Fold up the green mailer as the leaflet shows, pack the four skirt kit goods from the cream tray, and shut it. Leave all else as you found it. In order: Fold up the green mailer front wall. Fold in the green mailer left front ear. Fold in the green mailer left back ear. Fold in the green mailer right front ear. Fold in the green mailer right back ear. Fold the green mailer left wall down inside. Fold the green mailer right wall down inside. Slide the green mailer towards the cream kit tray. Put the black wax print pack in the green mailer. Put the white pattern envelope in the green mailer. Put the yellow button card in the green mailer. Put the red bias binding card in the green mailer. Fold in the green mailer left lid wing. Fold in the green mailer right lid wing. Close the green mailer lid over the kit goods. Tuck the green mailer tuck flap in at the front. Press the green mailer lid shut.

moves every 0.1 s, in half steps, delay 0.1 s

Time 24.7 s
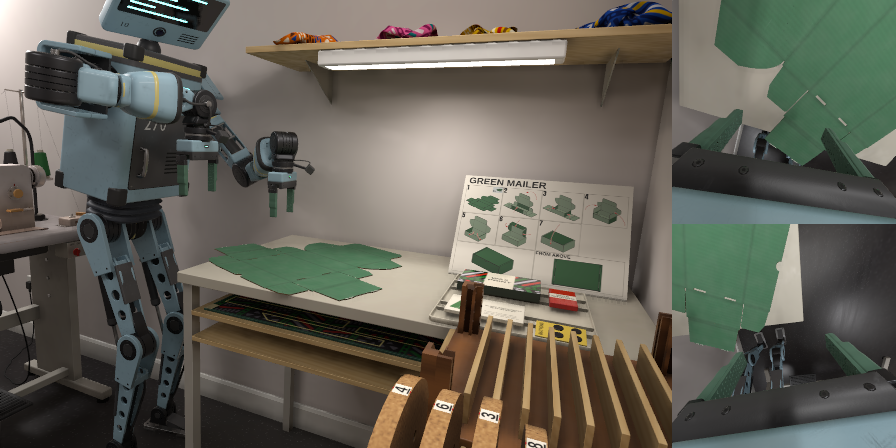C510 R411535534500600500468500405110e356475479 L459556593500600500468500405110e421527656

hold
R500498500 L500498500
R500496500e503504496 L500496500e507506501
Re505510493 L502496499e524506508
Re509518491 Le543506519
Re508522489 L503494501499500498500e554502523
Re510528488 Le558504523
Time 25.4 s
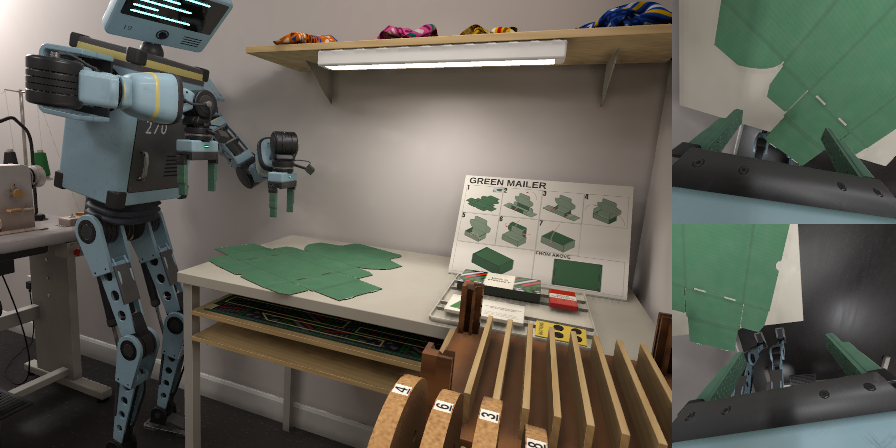C510 R410534534500600500468500405110e358477477 L459556593500600499468499405110e427528658

R504510504 L502498499498500501500
hold
hold
R500498500
hold
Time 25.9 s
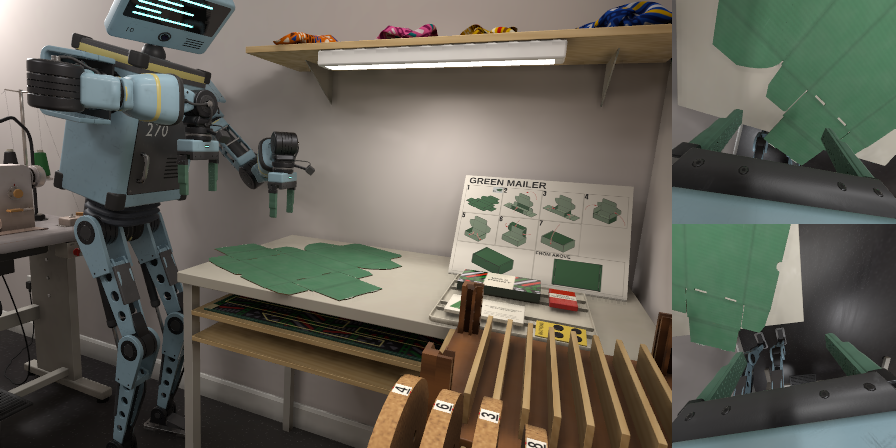C510 R411534534501600500468500405110e358477478 L459556593500600499468499405110e427528658

hold
B500498500
B500496501
B499493502
R499500498 B499490502
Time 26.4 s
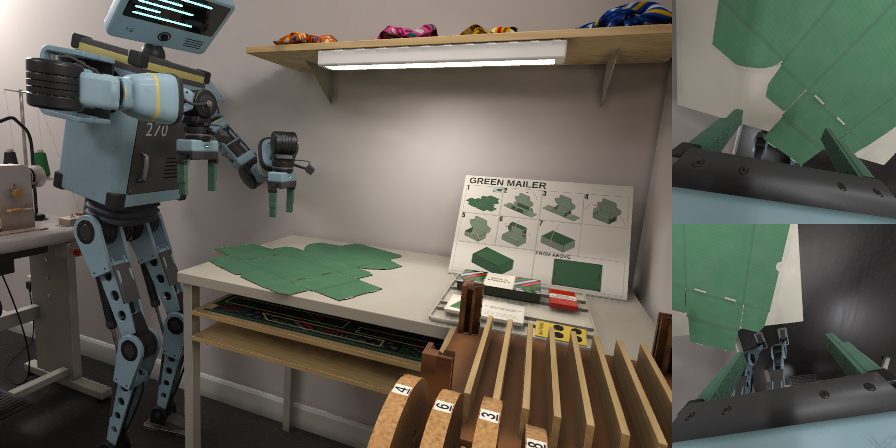C510 R411534534500600500468500405110e358478476 L458556592499600499468499405110e426528657

B499487502
B499484503
B498482504
B498480504
B498477504
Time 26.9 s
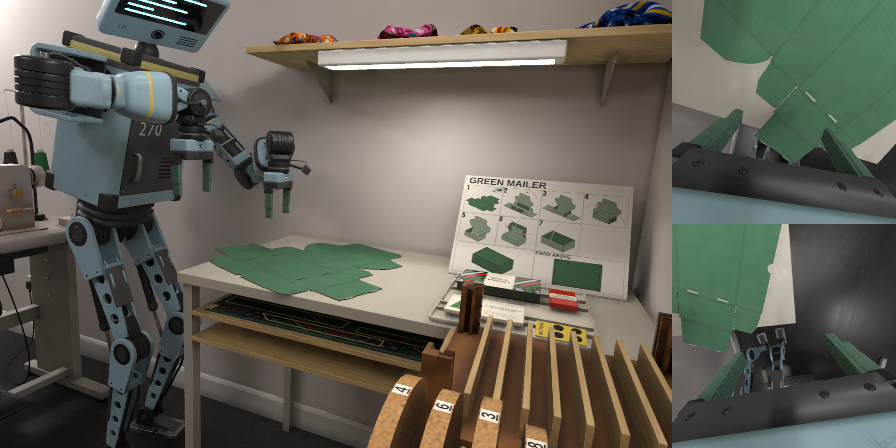C510 R408534527500600500469500405110e356478469 L455556586499600499469499405110e422528650

B498475505
B498473506
B498470506
B497469506
B497467507
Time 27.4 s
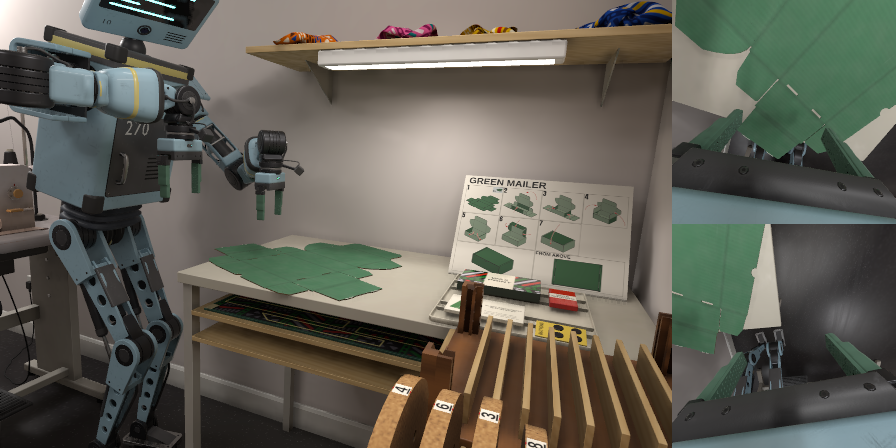C510 R404534515500600500471500404110e353478455 L450556575499600499471499404110e415528637

B497466507
B497464507
B497463507
B497462508
B497461508
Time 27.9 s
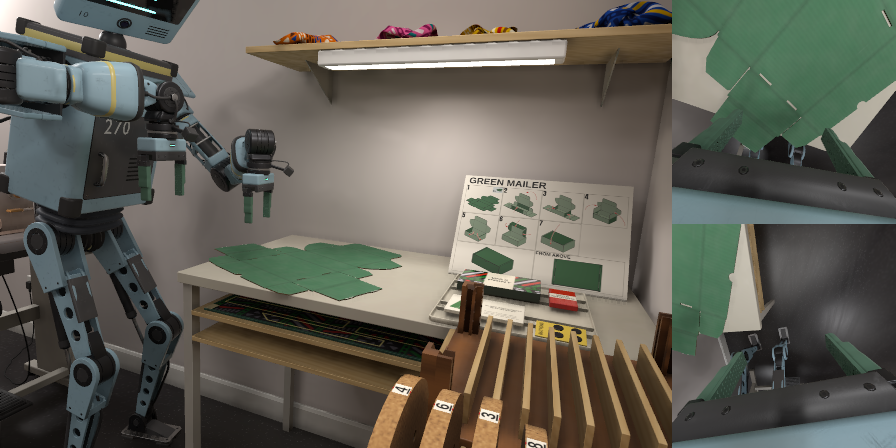C510 R399534499500600500474500403110e349478437 L444556560499600499474499404110e407528621

B497460508
B496460508
B496460508
B497460508
B497460508
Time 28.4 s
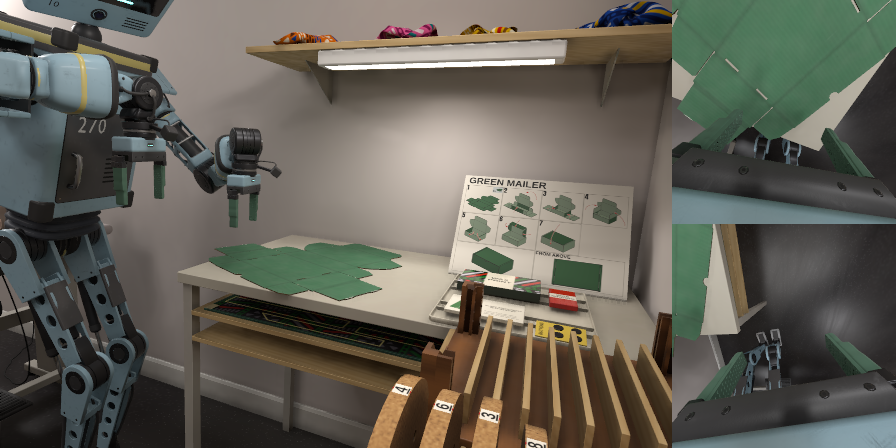C510 R395534483500600500476500403110e347478422 L437556545499600499476499403110e400528607

B497460508
B497461508
B497462508
B497463508
B497464507
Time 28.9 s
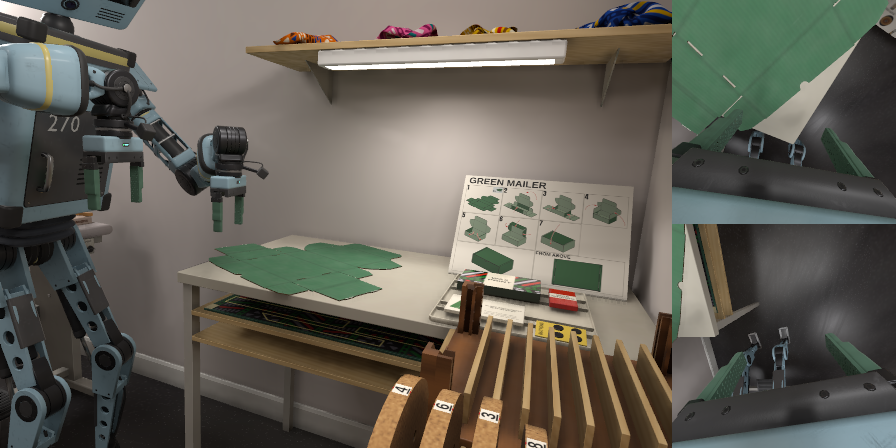C510 R390534463500600500480500402110e344478399 L431556527500600499480499402110e391528586

B497465507
B497466507
B497468507
B497470506
B497472505
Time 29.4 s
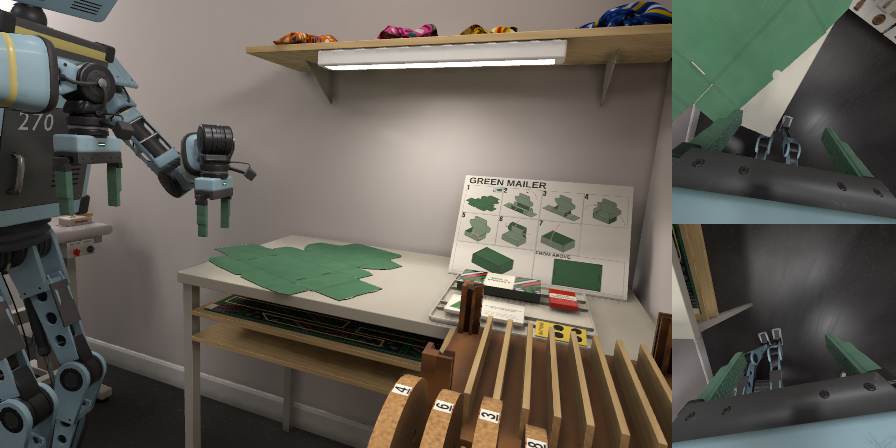C510 R387534447500600500482500402110e342478382 L425556512500600499482499402110e384528571

B498475505
B498477505
B498479504
B498481504
B499484503
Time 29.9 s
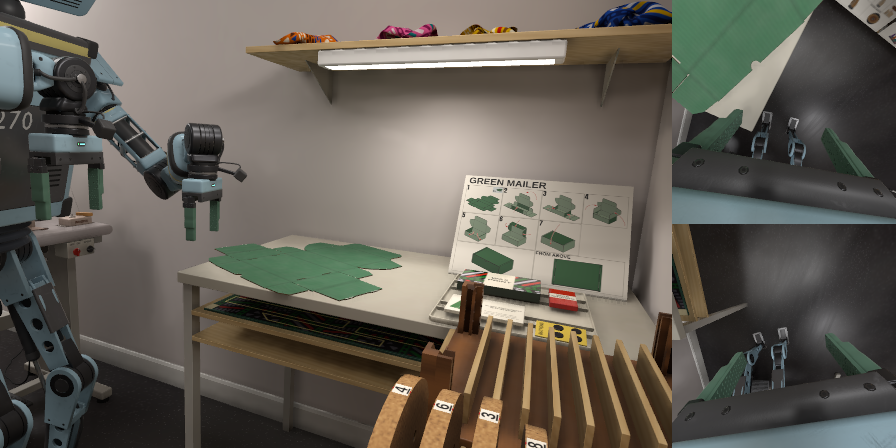C510 R384534436500600500484500401110e341478371 L422556502500600499484499401110e380528560

B499487503
B499489502
B499492502
B500495501
hold
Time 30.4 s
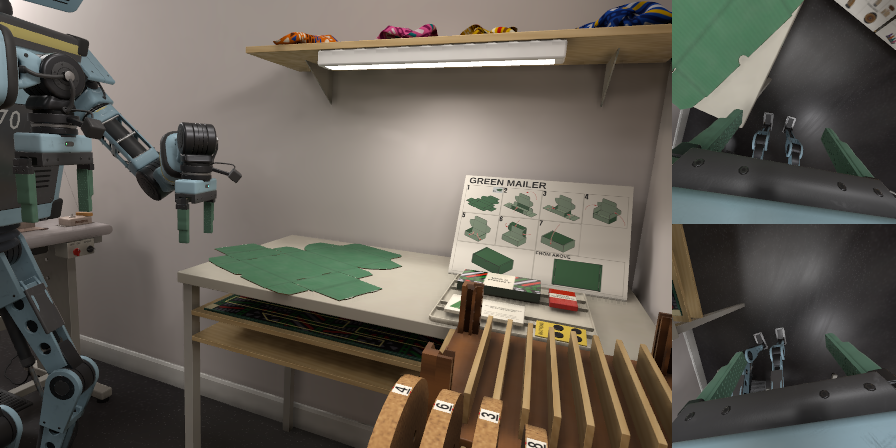C510 R383534431500600500485500401110e341478366 L421556497500600499485499401110e378528556

B501498503
B504495508
B507491515
B510487522
B514483529
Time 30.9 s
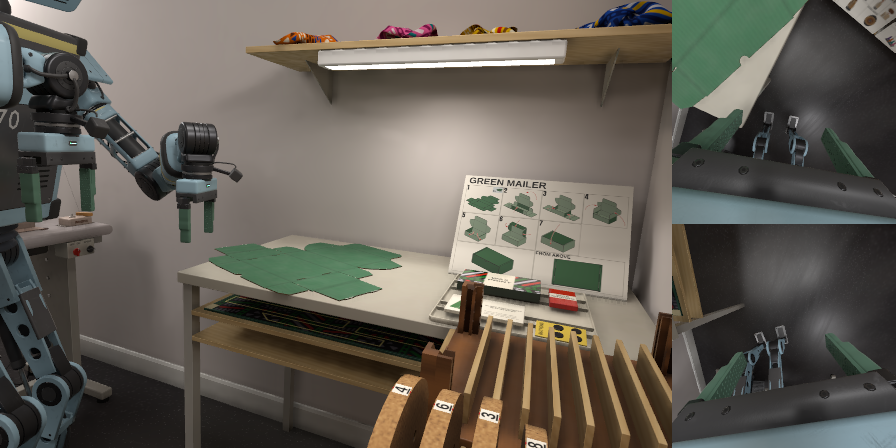C510 R387534431500600500488500401110e349478364 L422556498500600499488499401110e378528555

B517480535
B520477542
B523474547
B525471551
B527469555
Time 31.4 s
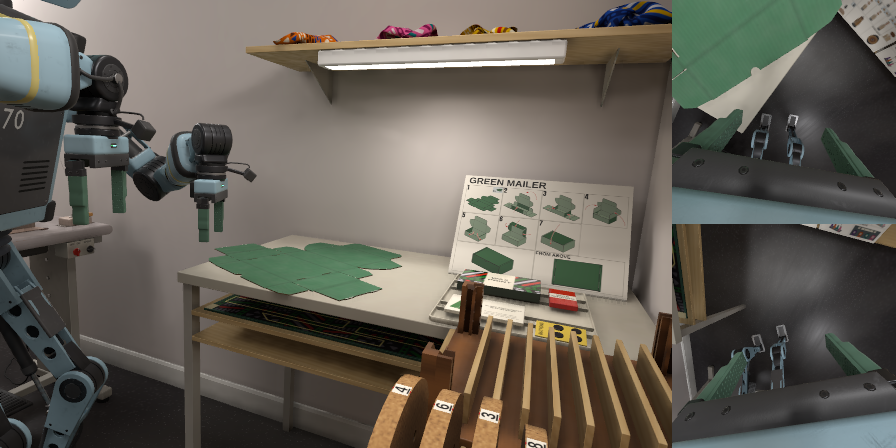C510 R406534431500600500503500400110e380478359 L430556503500600499503499400110e378528552

B528467559
B530466563
B532464566
B533464566
B533463567
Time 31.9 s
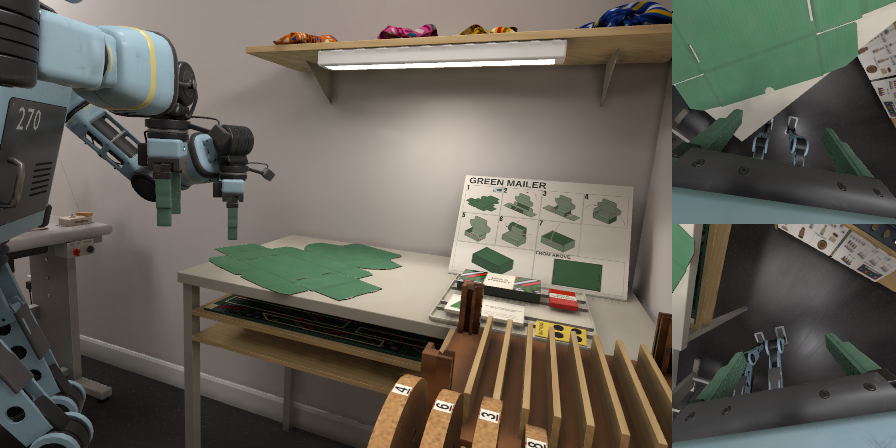C510 R433534437500600500526500403110e425478361 L441556512500600499526499403110e378528548

B533463567
B532464566
B532465565
B531466562
B529467560
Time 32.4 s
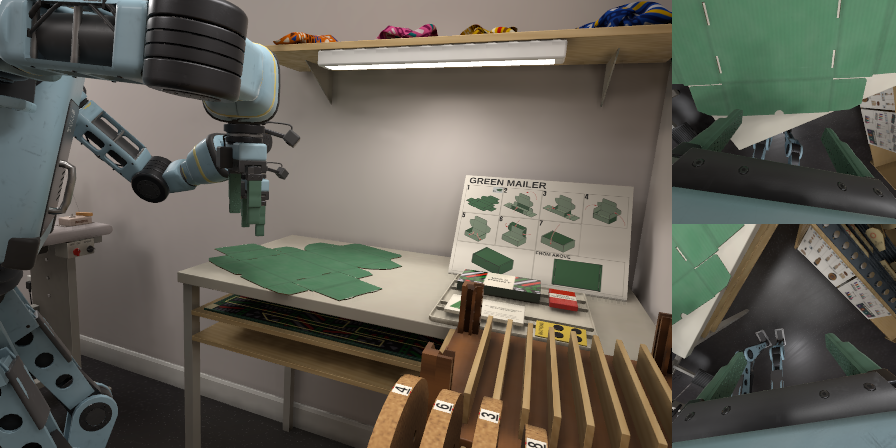C510 R460534450500600500549500413110e471478375 L449556525500600499549499413110e380528545

B527469556
B525471552
B522474546
B520477541
B517480535
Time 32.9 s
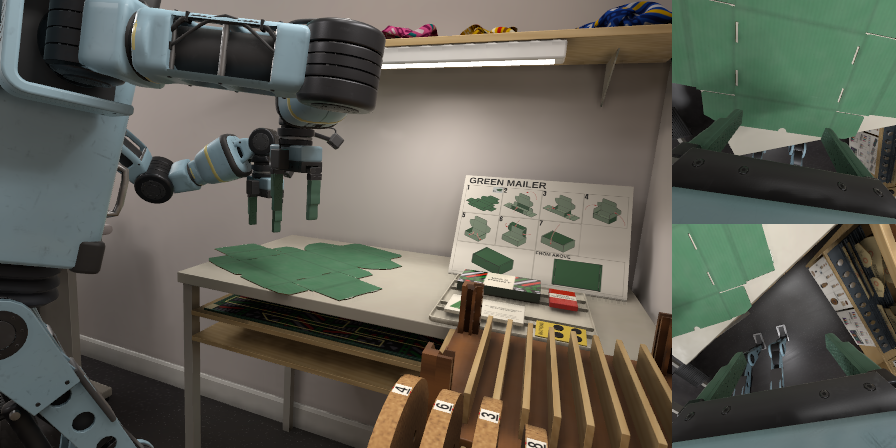C510 R479534465500600500565500424110e503478392 L454556536500600499565499424110e382528542

B513484529
B510487523
B507491516
B504495509
hold
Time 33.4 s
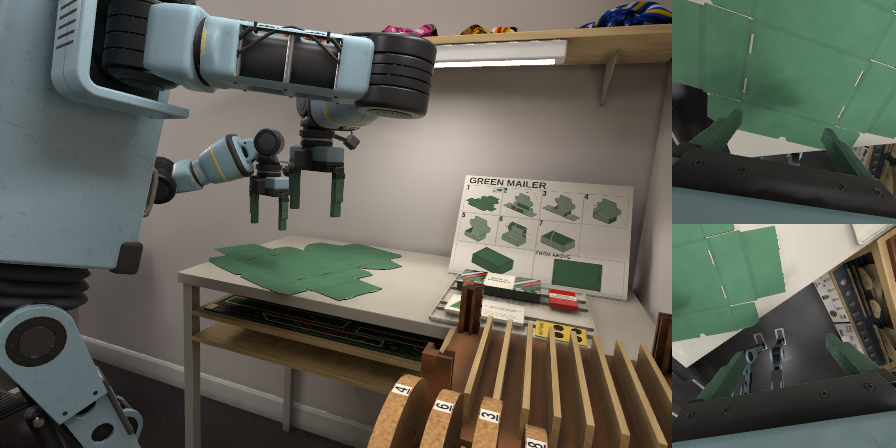C510 R487534473500600500571500430110e515478401 L455556541500600499571499430110e382528541

hold
hold
hold
hold
hold
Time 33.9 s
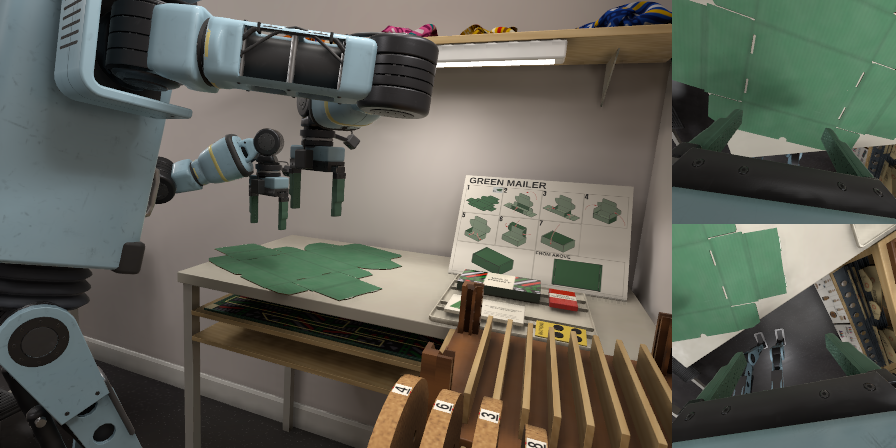C510 R486534473500600500572500430110e515478401 L455556542501600499572499430110e382528541

hold
L500498500
R500498500
R500496500e505506502 L500496500e502502517
Re508514503 Le503504534
Re512522505 Le504506545
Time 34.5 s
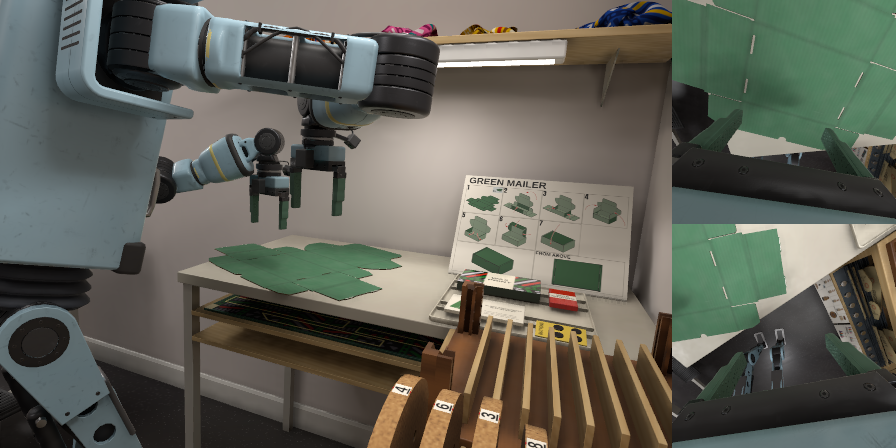C510 R487534473500600501572500430110e515478401 L455555541501600499572499430110e383528542

R501494502e512522505 Le507502550
Re512528507 Le510502553
Re513530509 Le512504552
Re513532509 L499498503e513504549
Re512532510 Le513504545
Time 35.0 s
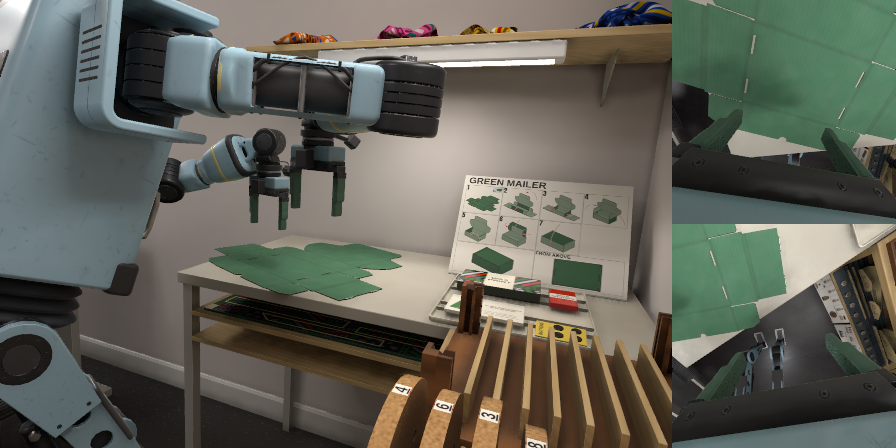C510 R487534473500600500572500430110e519487403 L455556541501600499572499430110e385530558

R498498501e512530510 Le513504540
Re510528511 L500500500e515504535
R500500500e510530511 Le515506530
Re507526510 Le512506525
R500500500e506520508 L500500500e510502520
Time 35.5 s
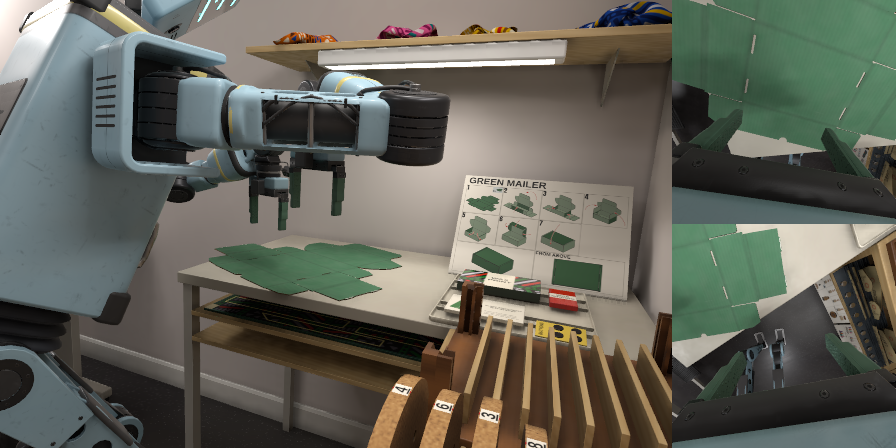C510 R487534473500600500572500430110e522495406 L455556542501600499572498430110e388531567

R498502501e504516507 Le507502514
Re504516507 L500502500501500502500
R500502500 L500502500
L500502500
hold
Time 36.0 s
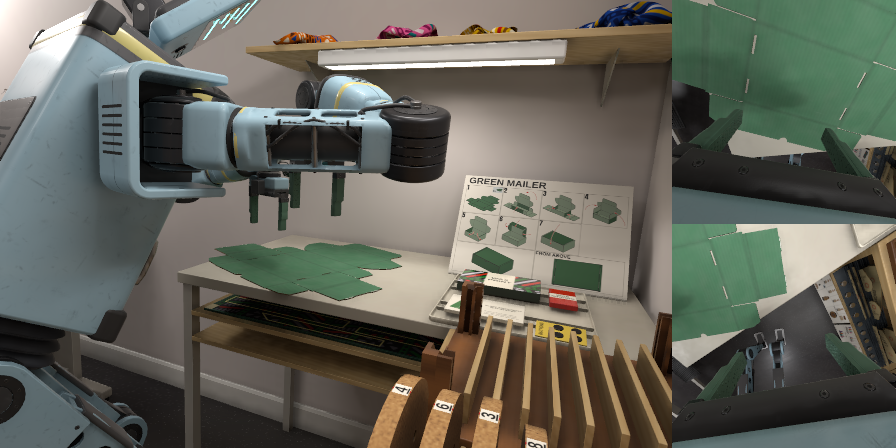C510 R487534473500600500572500430110e522498407 L455556542500600499572499430110e390532569

hold
hold
hold
R492524542504502504484 L484510495500524500486e483486520
R483546584508502507468 L469518491500548500472e468470534
R480556604509502509500 L460522491500556500500e462462536
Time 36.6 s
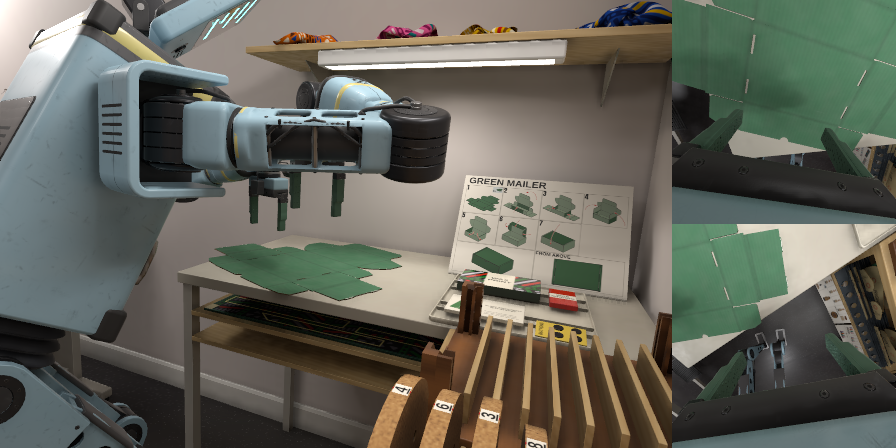C510 R485538479498600503571503430097e523501414 L453557540500600499563499422096e386529573

R482554603511504508471 L462520490500554500480e465460533
R482558600512504510500 L463522487498556501500e468460529
R482556598512504510481 L463520487498556501486e472462525
R481554601511504508500 L463520487500554500500e473478518
R482554603511504508482 L461520488500554500486e473494513
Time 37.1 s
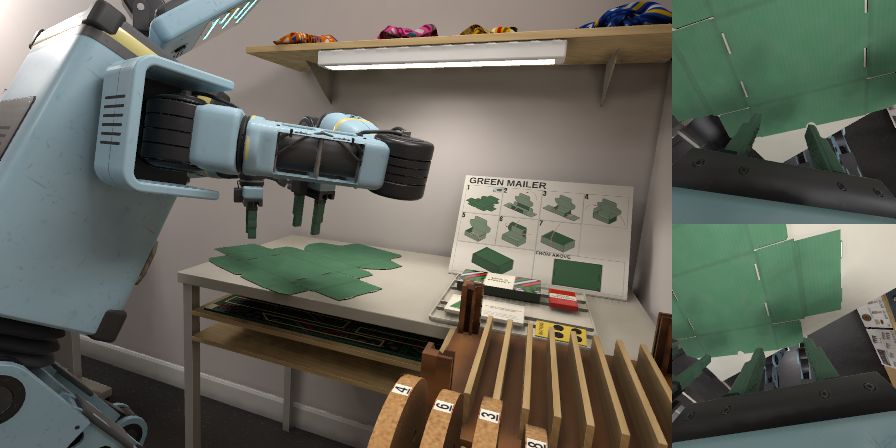C510 R479552506489599511568516428045e520510434 L443563537500600500516500401055e378519580

R482554603512502507500 L462520490498556501500
R481556601513502509482 L463520489499556503486
R481554601512504510500 L463520489501556502500
R482556600511504508485 L463522487500556500486
R483556593510504506500e464528558 L463522487500556500500
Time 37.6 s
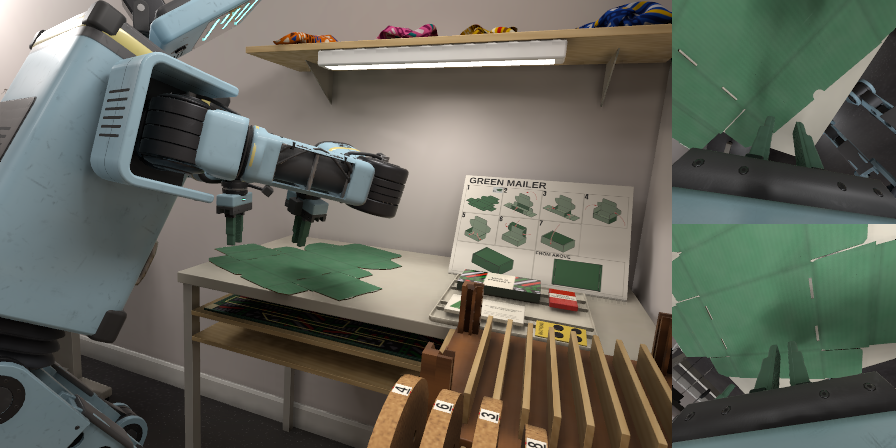C510 R474566533481596520564528428006e511520451 L433568534500600500464500407020e371521581

R487556578510504506500 L464522486500554500486
R492556546 L466530485500554500500
R497556517 L475538486500550500500
R499546503 L491548487498530501500
R499536498 L505550488500512500500
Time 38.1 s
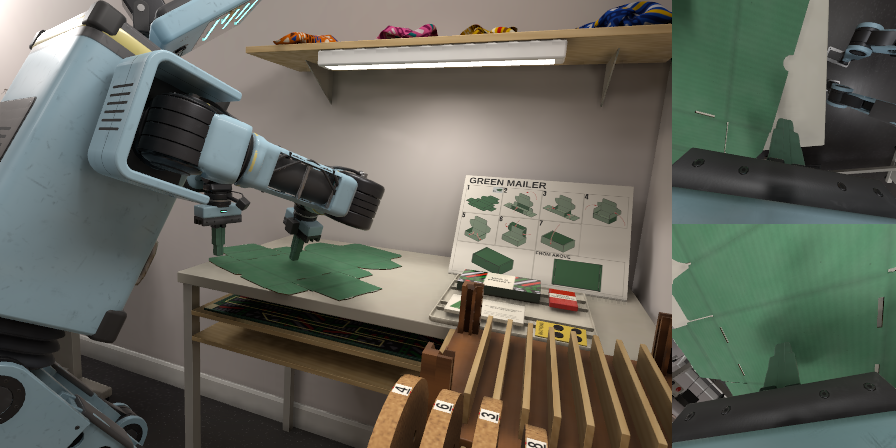C510 R471581546478594525561534428000e505527458 L424576530501600500425501434000e367524581

L507532492500502500500
R501518497500500500500 L504512498
hold
hold
hold
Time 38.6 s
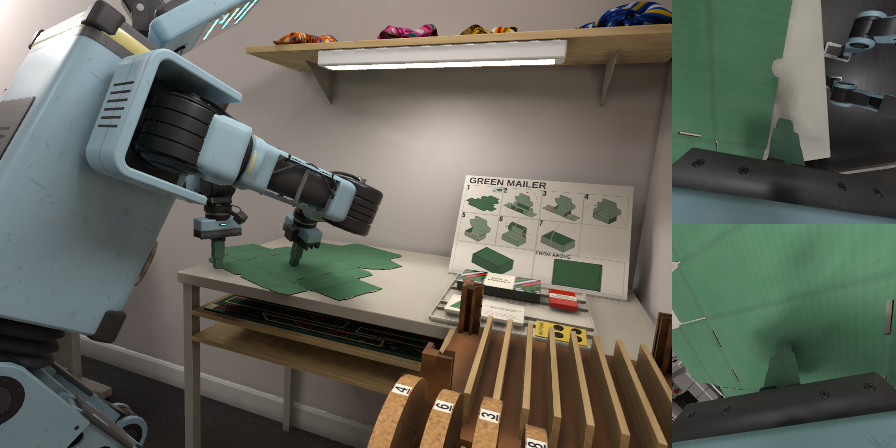C510 R471583546478594527561535429000e505528457 L425582529501600500424500435000e368527580

hold
hold
L504500503
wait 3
R501522497 L504508498501498502500
R500526496 L505514497501494502500
L507514501
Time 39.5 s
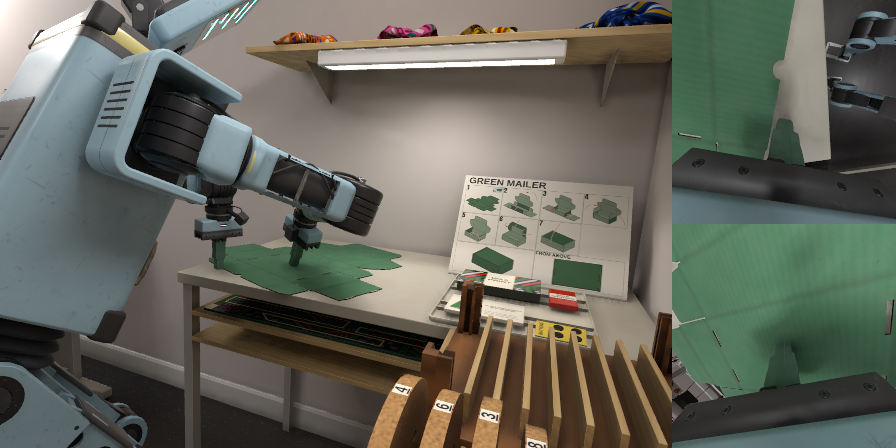C510 R471583546478594527561535429000e505528457 L426583528500600500425500433000e369528580

L510512506
R496526493 L514508511
R494526492 L520506517
L520500517504500494500
L512490512510500488500e500486504
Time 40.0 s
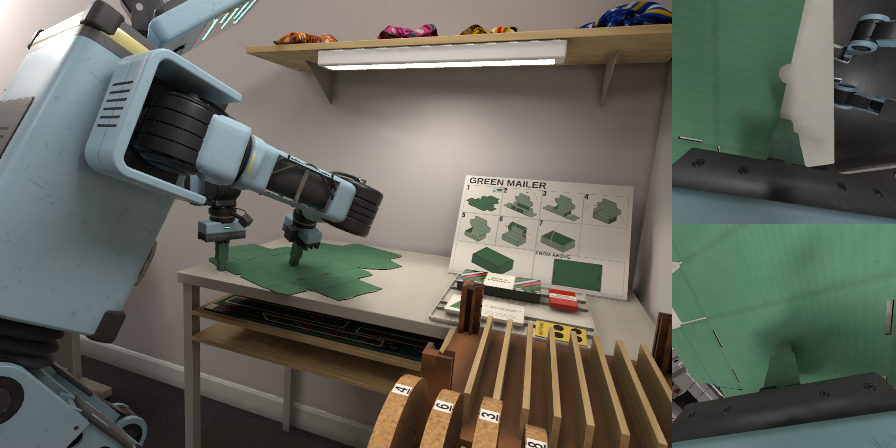C510 R470583546478593528561535429000e505528457 L428584530500600500425500433000e369528580

L515478513520498477500
L519468515528498466500
L522464518535500458500
L529460523538500455500
L539462530530500461500
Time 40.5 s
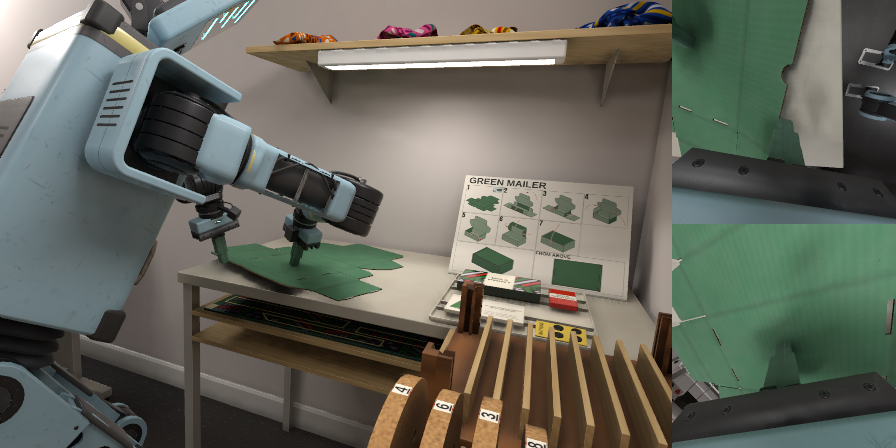C510 R471583546479594528561535429000e505528457 L430576532526593525430536438000e370525580

R493526495 L550466538522500472500
R494528496 L559476547514500482500
R496526496 L561488550
L556494550e503478505
R496526497 L555502549e504482504
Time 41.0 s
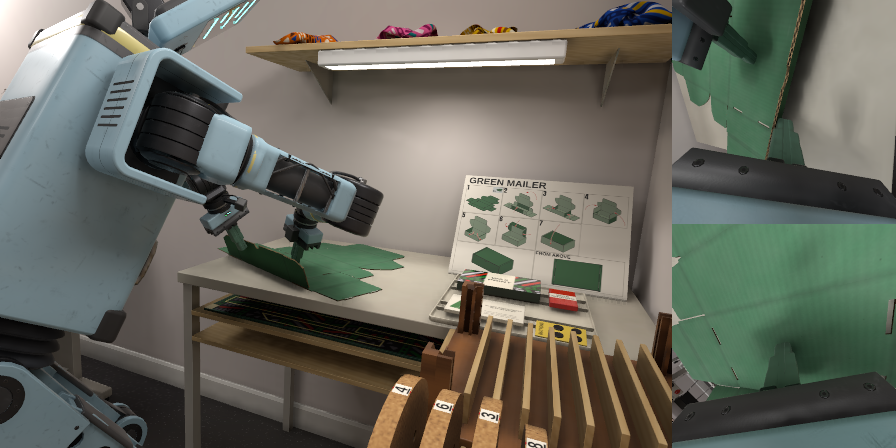C510 R471583546478594528561535429000e505528457 L442570542538586534436551443000e371521581

L552516546
L544524541
L528520529
L509510513497494499500
L482494491487474495500
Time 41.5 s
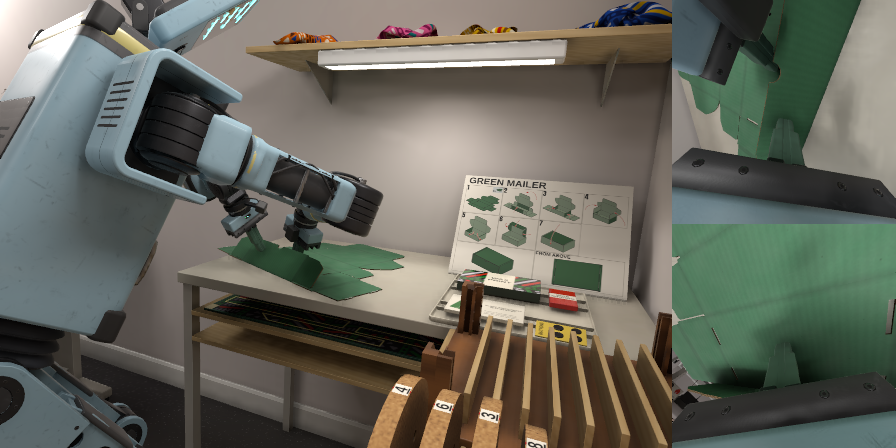C510 R471583546478594527561535429000e505528457 L450573549538586534437551442000e371521581

L461484470476454492500
L450488462468444494500
L452494461465440497500e493524495
L454502465463436502500
L458506465464436504500
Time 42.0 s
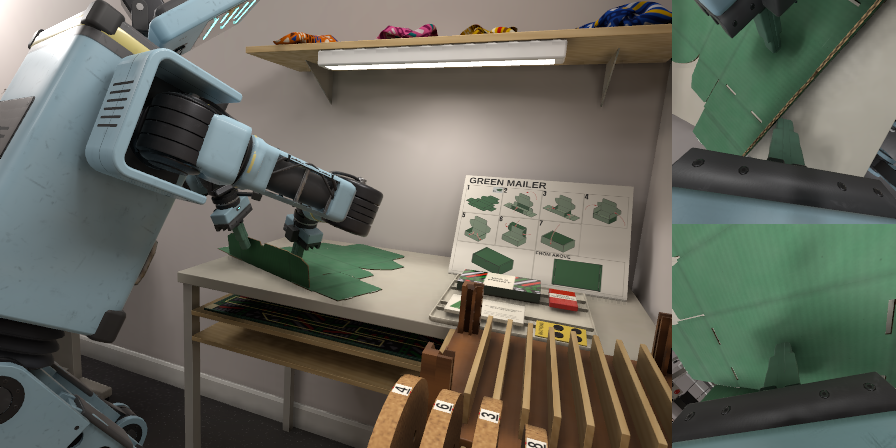C510 R471583546478594527561535429000e505528457 L439571539527593525478531408000e369527580

L463510471467436510500e497528490
L470510479468440511500e496504500
L468514498461446508500e455498513
L464516518455452500500
L462514536446462491500
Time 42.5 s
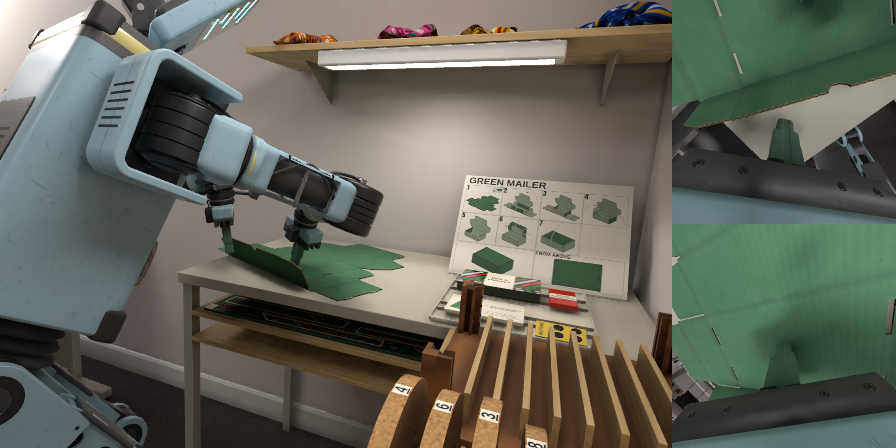C510 R471583546478594527561535429000e505528457 L429574536514599501528497404000e360531580

L462512550441468484500e343504502
L461512557442470482500
L462512559442470482500
L463508561442468482500
L466504557446470482500
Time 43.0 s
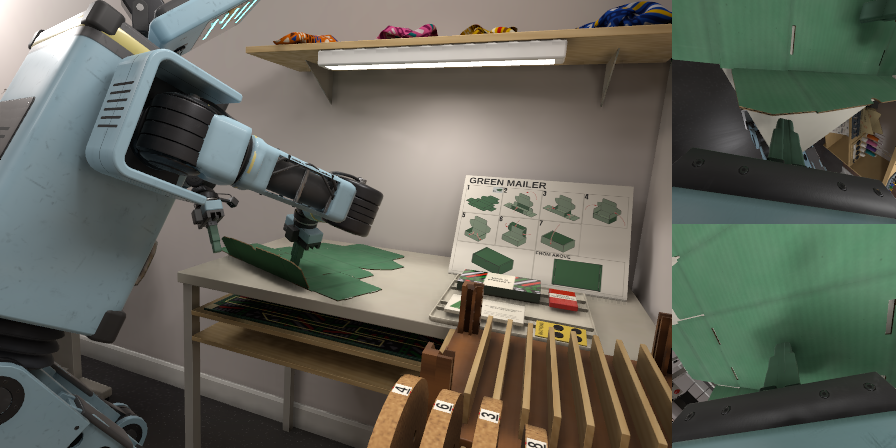C510 R471583546478594527561535429000e505528457 L418576551536583458548445432000e322528577

L480502537467482487500
L495502513
L503502501498500501500
hold
L502500504
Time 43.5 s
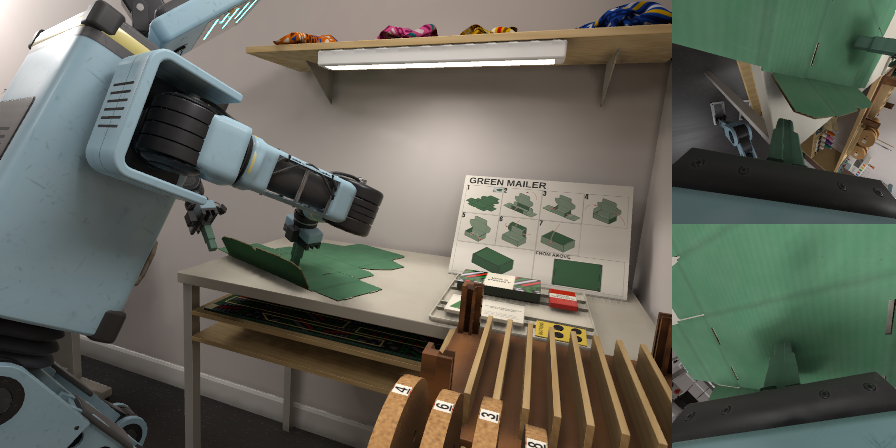C510 R471583546478594527561535429000e505528457 L416576556545574450550433445000e315526575

L512498514500502500500
L521498525498504501500
L524504526495504498500
L523506520492502493500
L530498521
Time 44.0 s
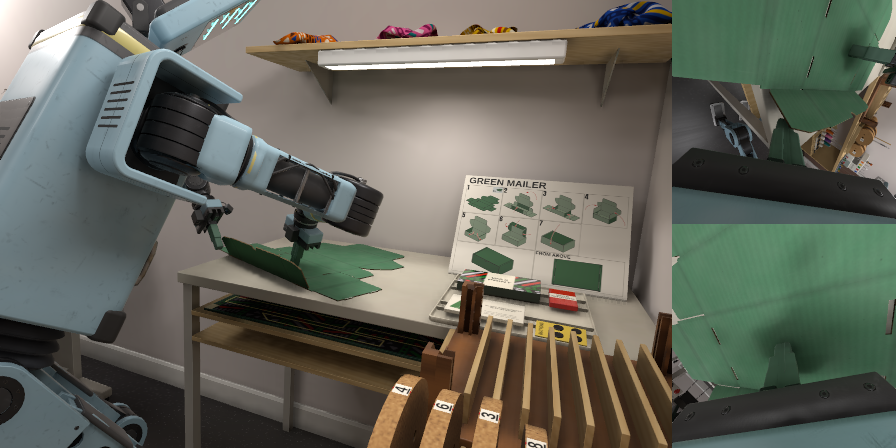C510 R471583546478594527561535429000e505528457 L420576560545572447547430446000e320529576

L544490525
L559484524504500504500
L569484517509500509500
L577486502512500512500
L581494487515500513500e588500512
